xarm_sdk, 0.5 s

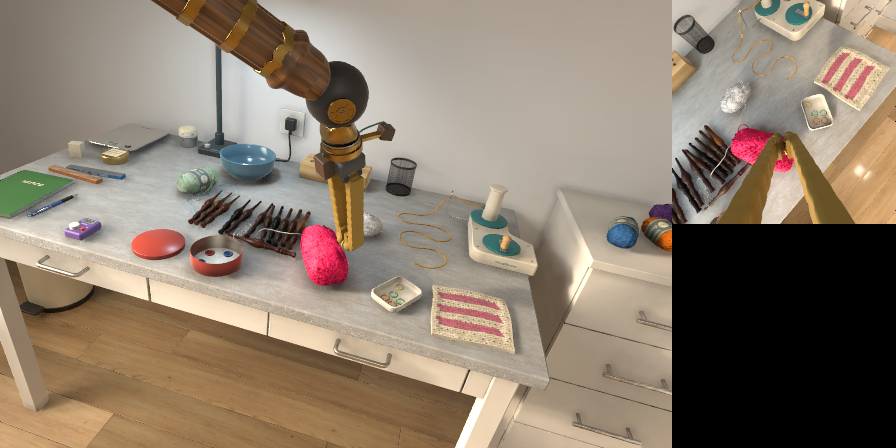R 1115 -131 123, 32 15 -94, 10 -99 -12, 2. Camera 667 -739 582, 48 72 -50, 86 -50 12
arm.set_servo_cartesian([1114.9, -131.5, 123.4, -172.5, -19.0, 3.1])
arm.set_gripper_position(14)

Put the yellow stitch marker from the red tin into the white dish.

arm.set_servo_cartesian([1201.4, -194.5, 95.0, -170.2, -19.6, 4.8])
arm.set_gripper_position(0)
